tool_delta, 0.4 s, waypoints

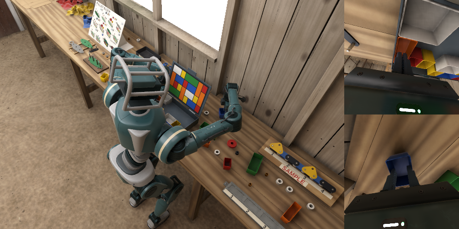R 354 1222 1041, 0 100 -1, 1 -1 -100, 28. L -108 1214 1139, -33 89 -30, 68 0 -74, 3. Base. Camera 1274, 1 77 64, 100 -1 0

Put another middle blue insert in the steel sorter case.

R490546438497494504503 L512432443489512475537 B500500500
